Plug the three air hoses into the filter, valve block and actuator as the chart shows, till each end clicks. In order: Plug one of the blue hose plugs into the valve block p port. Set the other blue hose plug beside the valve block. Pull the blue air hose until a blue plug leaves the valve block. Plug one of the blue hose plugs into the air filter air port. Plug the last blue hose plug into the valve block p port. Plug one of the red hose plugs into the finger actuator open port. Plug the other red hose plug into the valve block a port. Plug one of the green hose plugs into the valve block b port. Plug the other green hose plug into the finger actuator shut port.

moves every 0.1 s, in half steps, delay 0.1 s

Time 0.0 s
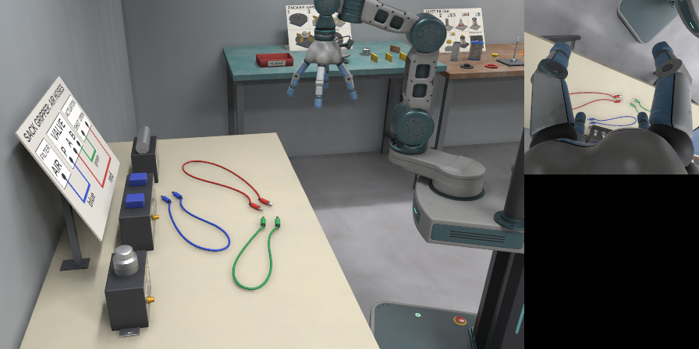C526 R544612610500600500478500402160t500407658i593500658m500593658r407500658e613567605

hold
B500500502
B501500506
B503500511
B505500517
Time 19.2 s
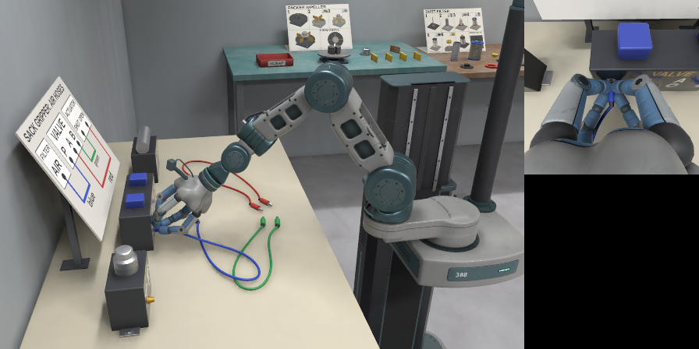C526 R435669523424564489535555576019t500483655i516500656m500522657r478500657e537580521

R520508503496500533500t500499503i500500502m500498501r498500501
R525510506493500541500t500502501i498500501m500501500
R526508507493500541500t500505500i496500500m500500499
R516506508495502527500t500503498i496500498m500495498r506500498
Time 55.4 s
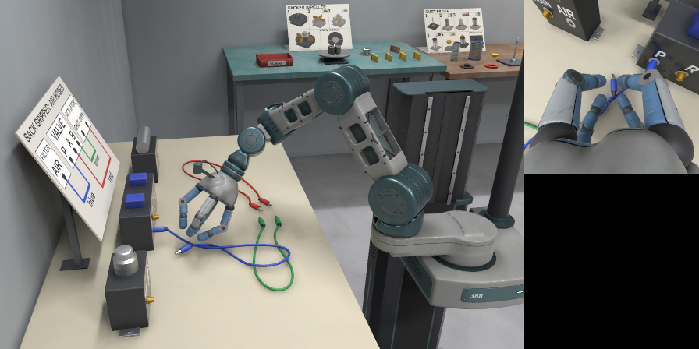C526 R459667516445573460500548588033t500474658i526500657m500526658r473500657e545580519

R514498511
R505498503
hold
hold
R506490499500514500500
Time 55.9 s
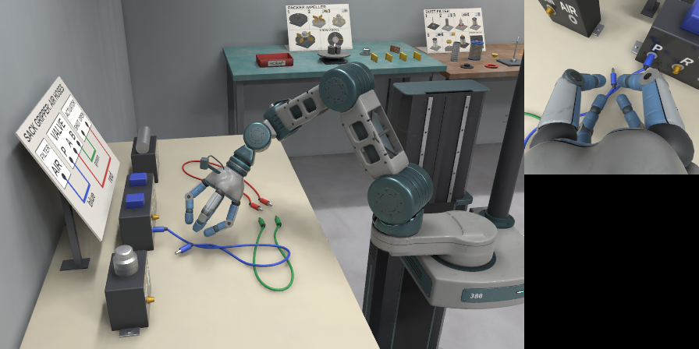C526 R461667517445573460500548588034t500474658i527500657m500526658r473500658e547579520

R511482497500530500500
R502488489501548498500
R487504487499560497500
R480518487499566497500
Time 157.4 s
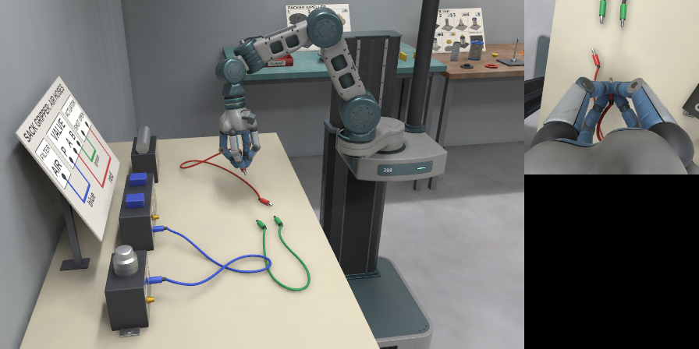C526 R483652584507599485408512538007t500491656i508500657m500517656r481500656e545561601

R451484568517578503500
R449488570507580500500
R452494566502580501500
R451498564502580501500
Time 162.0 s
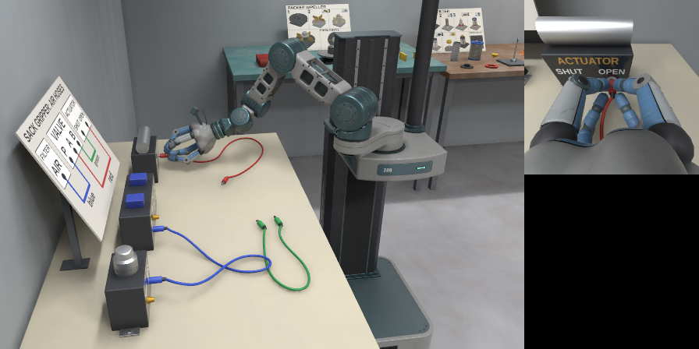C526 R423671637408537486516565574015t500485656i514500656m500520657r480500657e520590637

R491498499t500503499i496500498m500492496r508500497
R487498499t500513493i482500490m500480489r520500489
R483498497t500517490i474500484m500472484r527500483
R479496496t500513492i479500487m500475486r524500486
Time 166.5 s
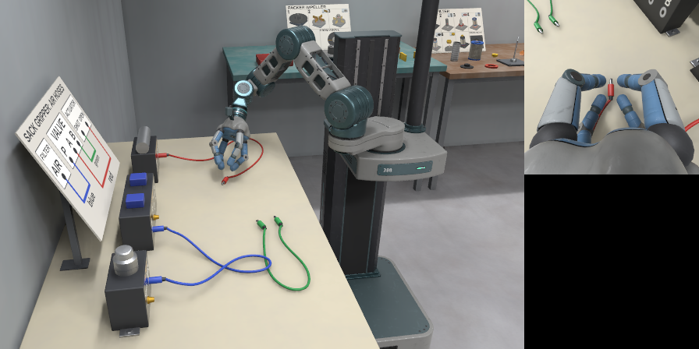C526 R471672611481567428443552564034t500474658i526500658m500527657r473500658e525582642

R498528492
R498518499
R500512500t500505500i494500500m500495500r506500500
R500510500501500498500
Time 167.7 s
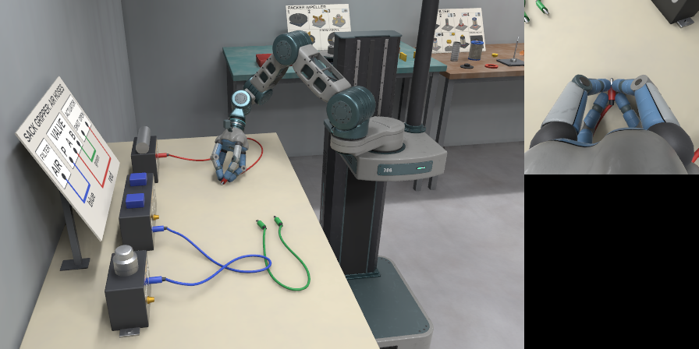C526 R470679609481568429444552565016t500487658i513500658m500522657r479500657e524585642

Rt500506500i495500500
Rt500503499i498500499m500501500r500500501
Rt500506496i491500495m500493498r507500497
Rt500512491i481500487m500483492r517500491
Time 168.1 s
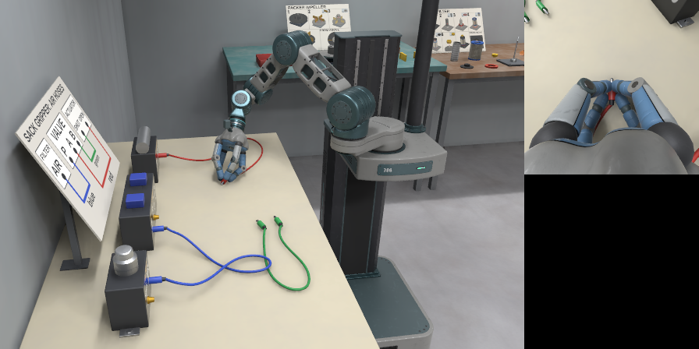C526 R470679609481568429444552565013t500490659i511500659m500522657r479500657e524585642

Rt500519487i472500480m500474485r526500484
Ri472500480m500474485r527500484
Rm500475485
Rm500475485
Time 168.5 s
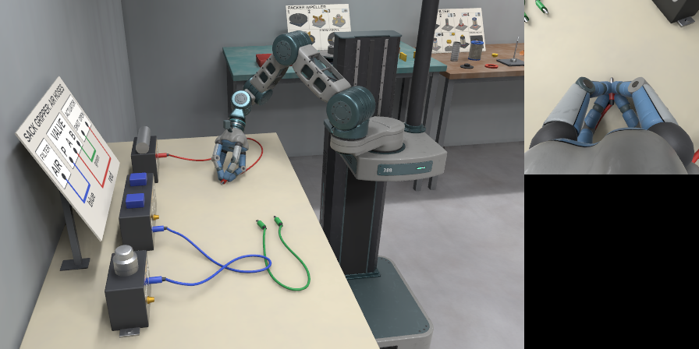C526 R470679609481568429444552565009t500492656i509500657m500519656r482500656e523585642

hold
hold
hold
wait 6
R500492500
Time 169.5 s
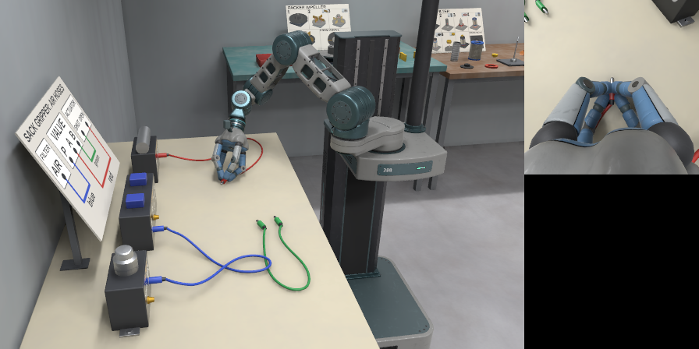C526 R470679609481568429444552565009t500492656i509500657m500519656r482500655e523585642

R500484500
R500472500
R501460498502500501500
R500446496510500499500
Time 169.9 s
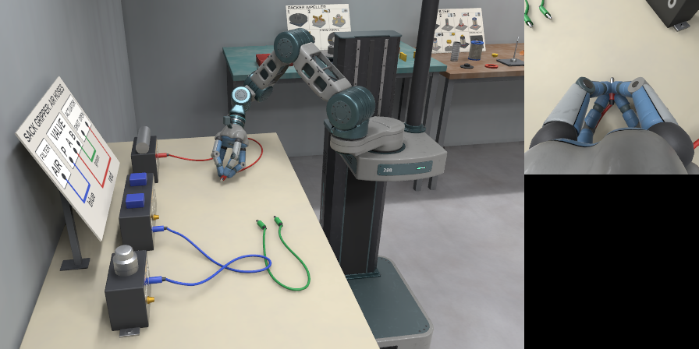C526 R470673609481568430444551565009t500492656i509500657m500519656r483500655e525581640

R498438487520502494500
R495434474542504486500
R491434461562508480500
R490438449571518476500
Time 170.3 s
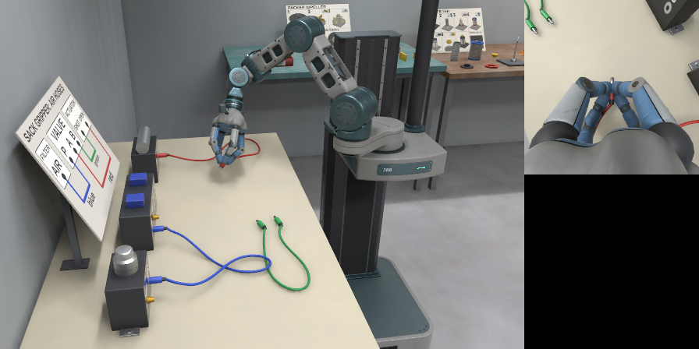C526 R469660605486587452450535579009t500492656i509500657m500519656r483500655e535569622

R485448441570530475500
R480456431551546478500
R477464420532560482500
R475478416516568489500
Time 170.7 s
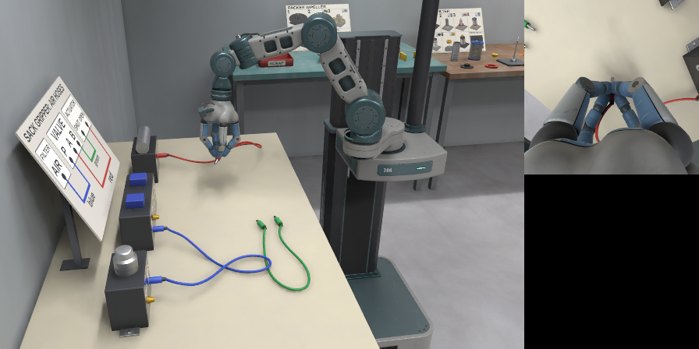C526 R466651592494599490483509598009t500492656i509500657m500519656r483500655e539567600

R471492414507572497500
R468504414502574501500
R467512416500572504500
R464524421494566517500e505526451
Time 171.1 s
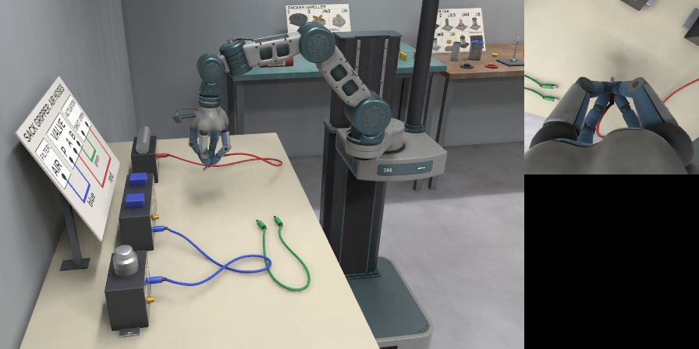C526 R460650577493600496529506595008t500492656i509500657m500519656r483500655e535570593

R464532426488556538500
R467538435486540557500
R466542446489526571500
R459552456491514575500r521500487
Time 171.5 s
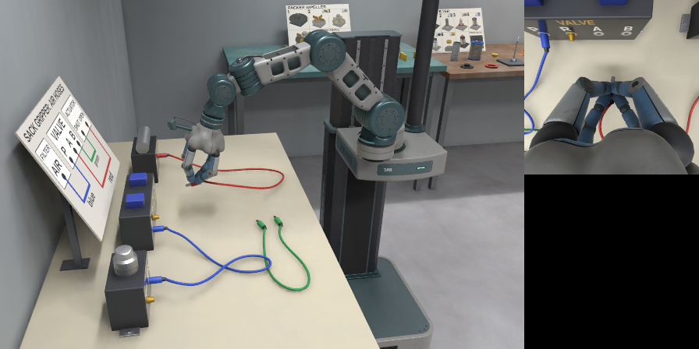C526 R450659560456590495556532576000t500491656i509500657m500510651r489500653e544574580

R458558462493506571500t500518489i472500480m500485491
R461554476497502550500t500502501i497500501m500507506r495500505
R470540488499500528500t500503501
R480522497500498514500i496500500m500505505r497500504
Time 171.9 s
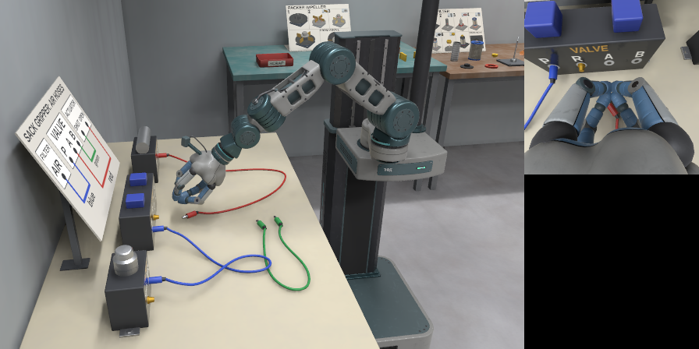C526 R442668554428569495544551574003t500490658i510500659m500512654r487500655e545580575

Rm500500502r502500501
R502502501m500497501r504500500
Rm500496500r505500500
Rm500495500r505500500
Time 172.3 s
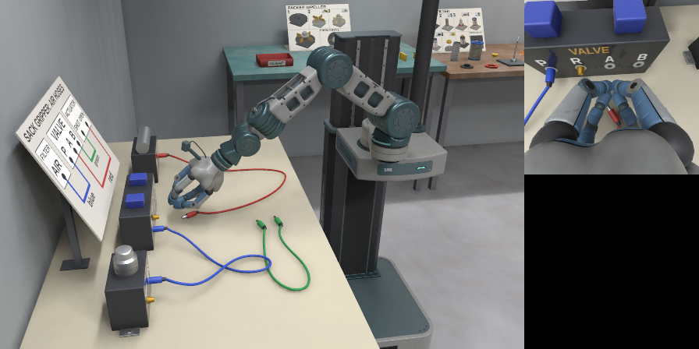C526 R440670554425566494541553574005t500490659i511500660m500514658r487500658e544583574

Rm500495500r506500500
R499500502m500494500r507500499
R498500503m500493499
Rt500512494i484500491m500488493r514500492
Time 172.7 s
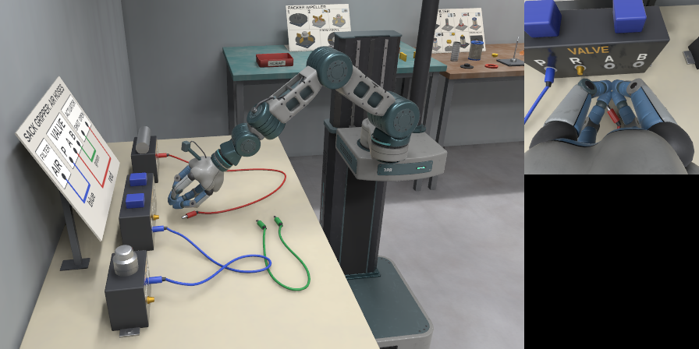C526 R440670554425566494541553574003t500490660i511500660m500512659r488500660e543583574

Rt500518490i475500485m500479486r523500486
Rt500522486i468500478m500472480r530500479
Rt500524485i466500476m500470478r532500477
R511494502500496500500t500520487i470500479m500474482r528500480
R528484508500488500500t500505494i488500490m500491492r511500491
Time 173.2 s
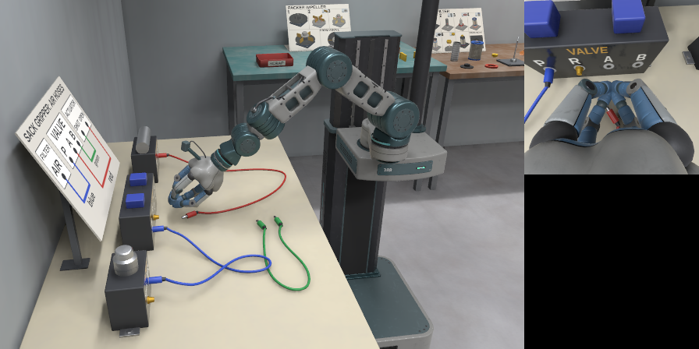C526 R440670554425566494541553575000t500491659i509500659m500509658r490500658e544582574

R542476516499474502500t500488498i509500497m500510499r491500498
R548474525499456502500t500484499i517500499m500517500r484500500
R548478530499444502500t500485501r485500501
R545484533498438503500
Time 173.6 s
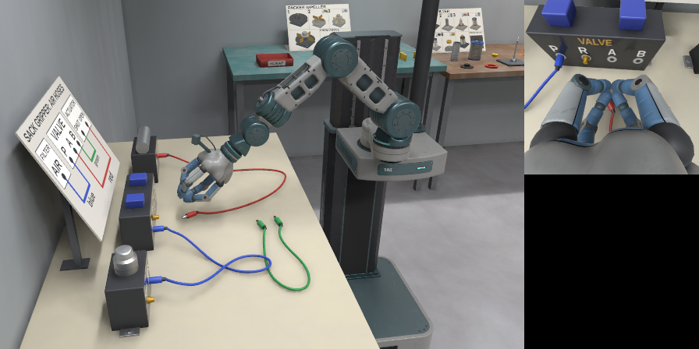C526 R449665558428565477522553582022t500479657i519500657m500520657r481500657e549574586

R539494529496446502500
R527510521496462502500
R514516511497478501500
hold
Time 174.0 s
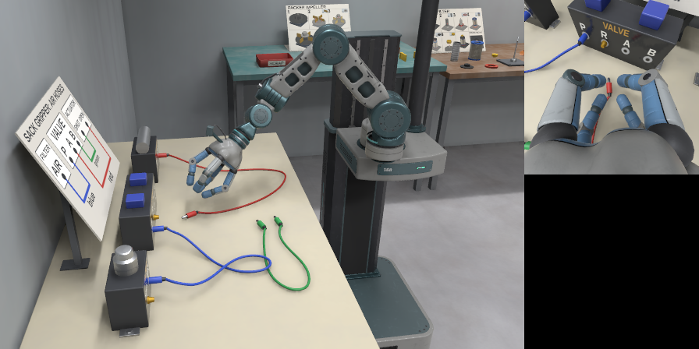C526 R457666562438564454493554584034t500474658i526500658m500527657r474500658e545573598

hold
hold
R489508491
R477518481501500498500
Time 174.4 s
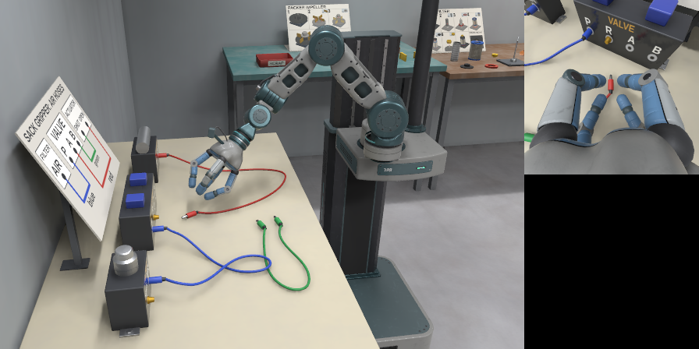C526 R457666562439564452492555583034t500474658i527500658m500527657r474500658e543574598

R469532474503500495500
R468540473504500493500
R478538479503500495500
R489532491
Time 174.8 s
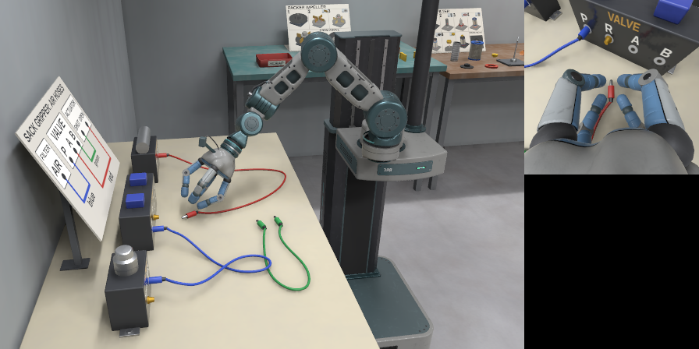C526 R450674557442567453493553584034t500474658i527500658m500527657r474500658e536580595

R498522499
R500516500t500506500i494500500m500495500r506500500
R500510500
R500508500t500506500i494500500m500495500r506500500
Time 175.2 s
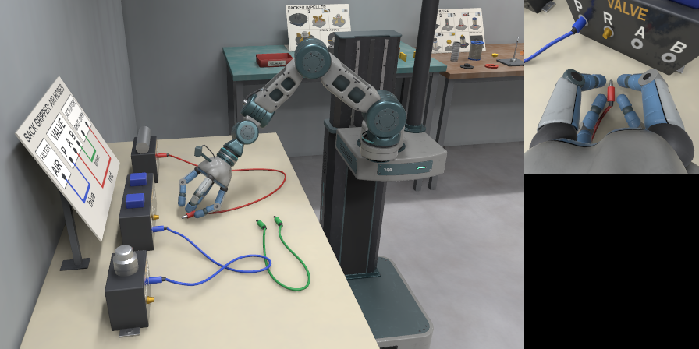C526 R450678556442567454494553585032t500475658i526500658m500526657r475500658e534582595

Rt500506500i494500500m500495500r506500500
Rt500506500i494500500m500501501r501500500
Rt500506500i494500500m500501500r500500499
Rt500506500i494500500
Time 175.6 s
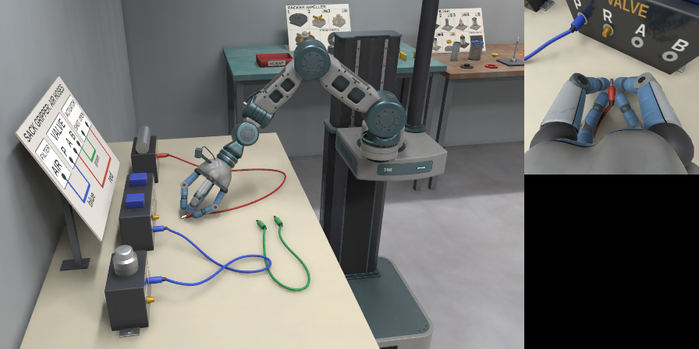C526 R450679556442567454494553585019t500483658i518500658m500521658r480500659e534582595

Rt500506500i494500500
Rt500506499i494500499
Rt500506499i494500499
Rt500502499i497500499m500499500r501500500
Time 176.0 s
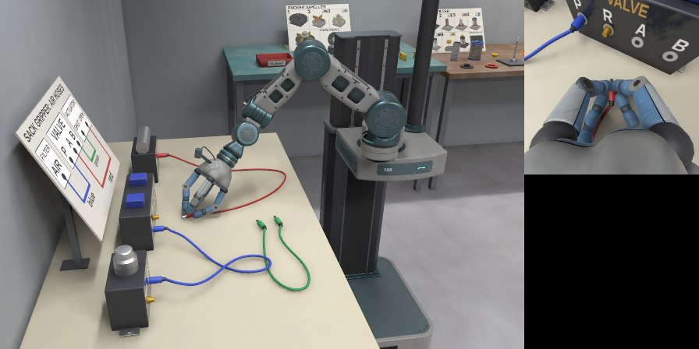C526 R450679556442567454493553585012t500490658i512500658m500522657r479500658e534582595

Rt500506497i490500495m500492497r509500497
Rt500513492i480500488m500482491r519500491
Rt500519488i471500480m500473485r528500484
Rt500519487i471500479m500472483r528500482
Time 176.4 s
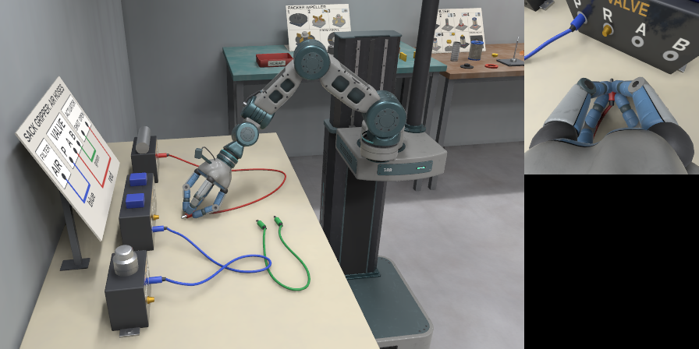C526 R450679556442567454494553585008t500492657i510500658m500519656r482500657e534582595

R500500500m500473484r527500483
hold
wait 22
R500492500
R500482500
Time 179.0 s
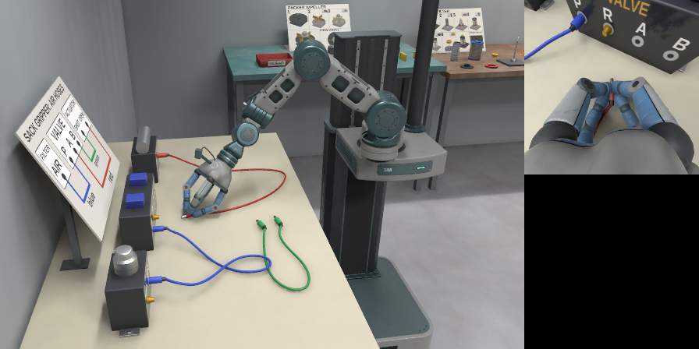C526 R450679556442567454494553585007t500493656i510500657m500519656r482500657e534582595

R501470498
R501464498
R497470498500506500500
R493478496500514500500
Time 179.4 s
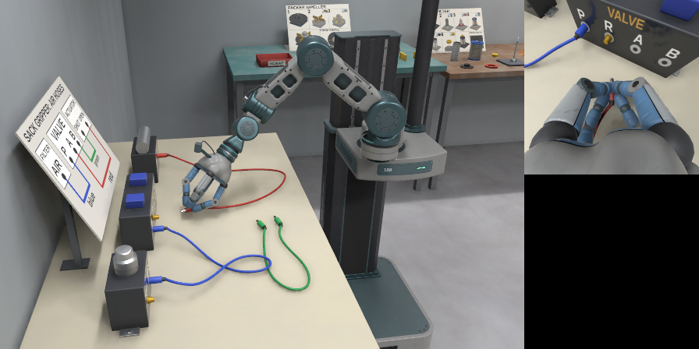C526 R450673556442567454494553585007t500493656i510500657m500519656r482500657e537578594

R493486493500520500500
R494490494501526503500
R494494494501530503500
R495496492501530503500
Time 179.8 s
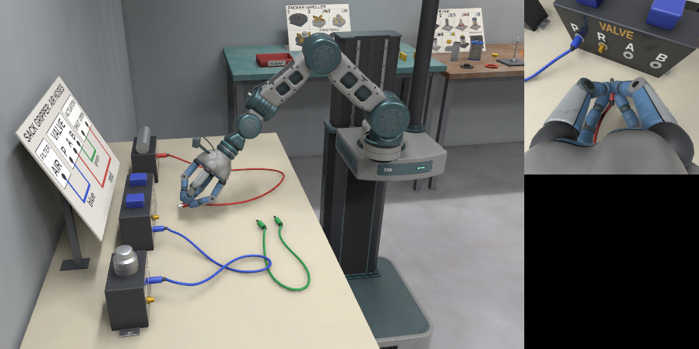C526 R448670556435567464507553585007t500493656i510500657m500519656r482500657e542577588

R493496493501530503500
R490498494499530502500
R484500492501530503500
R478504491501530503500
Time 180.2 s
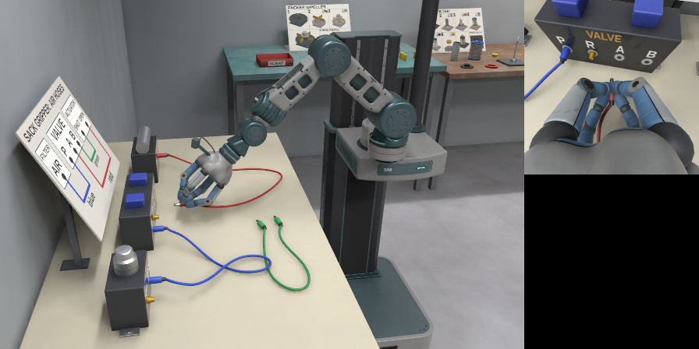C526 R446669555428565478524554581007t500493656i510500657m500519656r482500656e545578580

R475504491501522503500
R475502494501512503500
R485500498
R496502500
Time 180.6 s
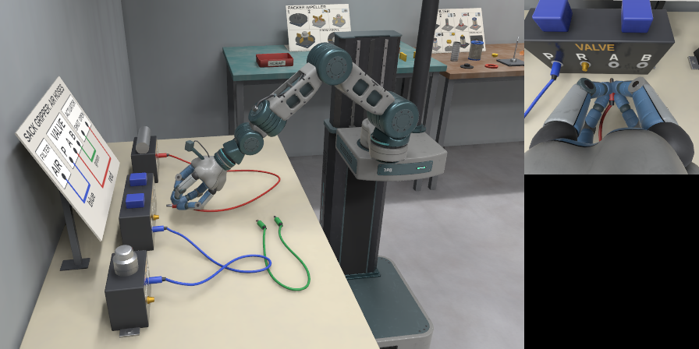C526 R441670553424564488534554577006t500493656i510500657m500519656r482500656e543581576

R500500500500500500500
hold
hold
R491500499
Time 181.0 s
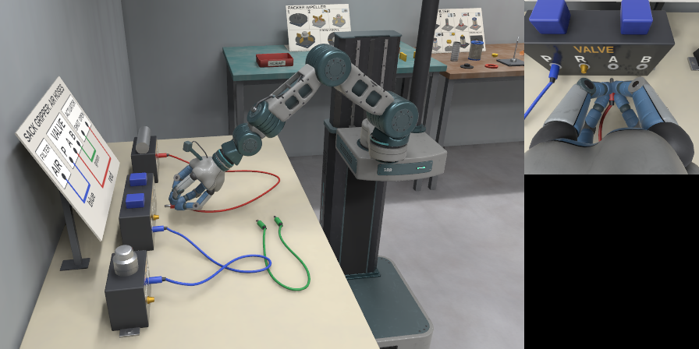C526 R440670553424564488534554577006t500493656i510500657m500519656r482500656e543582576

R481498500
R474498500499502497500
R474498500
R475498499
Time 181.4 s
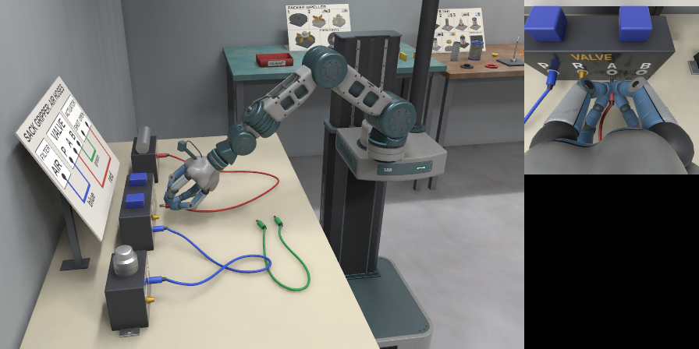C526 R436670553425565489535554577000t500493656i510500657m500512653r488500654e540583576

R478500498i471500480m500482488r520500487
R480500497m500485490
R482498496t500502501i496500500m500506506r497500504
R485498498
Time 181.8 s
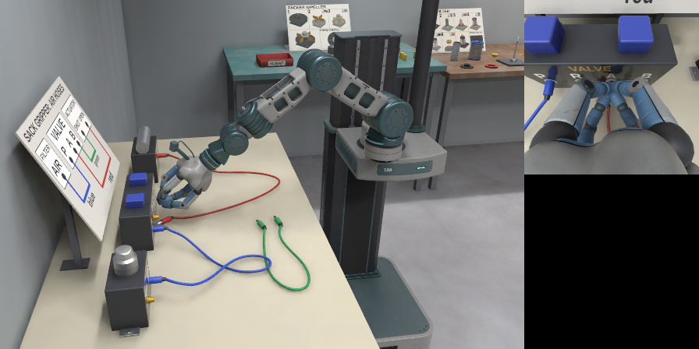C526 R431670553425565489535554577000t500492657i511500658m500509652r487500655e537585576

R487498499m500505505r499500503
R488498500m500499502r504500501
R489500498m500496501r505500500
Rm500495500r506500500
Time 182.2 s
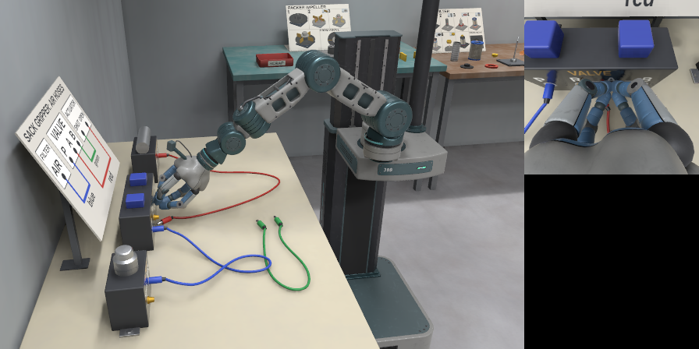C526 R430669553425566489536553577003t500491659i510500659m500513658r487500658e536586576

R489500498m500494500r507500499
Rm500493499r508500499
R502498501t500511494i485500492m500486492r514500492
R518496504t500517490i476500485m500478485r523500485
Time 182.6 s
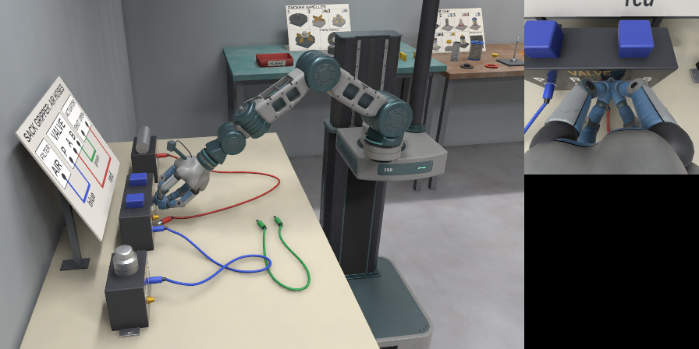C526 R431669553425565489535554577001t500491659i511500659m500511659r488500660e536585576

R529498506t500512492i481500488m500483488r517500488
R531498503t500498497i497500495m500499496r502500495
R529502502500498496500t500485499i512500498m500513500r488500499
R531502503501496494500t500483500i516500499m500516501r485500500
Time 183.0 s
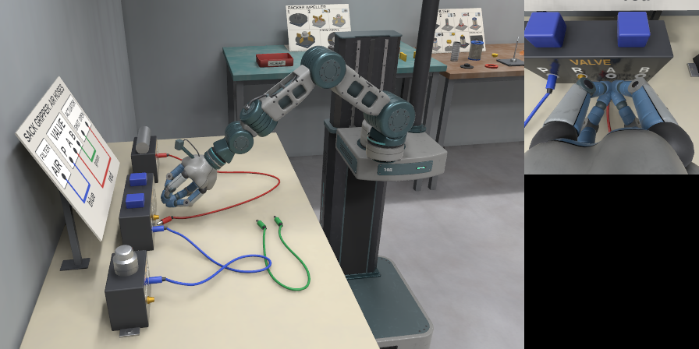C526 R437669554426566489535553577006t500488656i513500657m500512656r487500657e540582576

R532504501502492489500t500486501m500514501
R530510497503490488500
R522520499502492485500i503500500
R514528500503492488500
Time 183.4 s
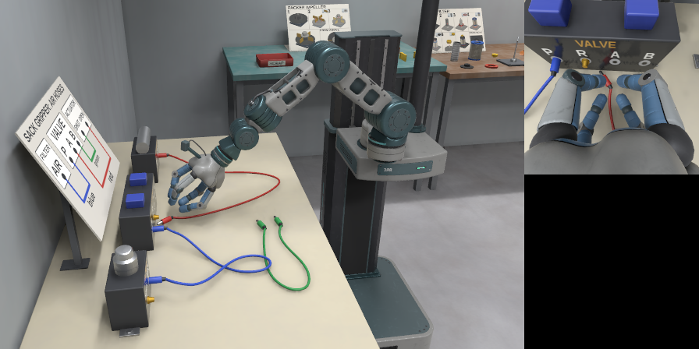C526 R443672554432572486535549580033t500474657i526500657m500526657r474500658e542580578

R508526498503494492500
R503522499
R501516498
R500516500498500499500t500502500i498500500m500498500r503500500
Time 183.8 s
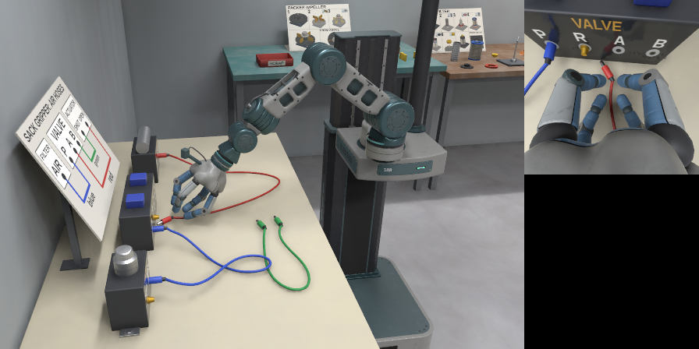C526 R444677553435575485535547581033t500474657i526500657m500526657r474500658e540581578

R500514500t500505500i495500500m500495500r505500500
R499512502t500505500r505500500
R500508500t500505500i495500500m500496500r505500500
Rt500505500i495500500m500496500r505500500
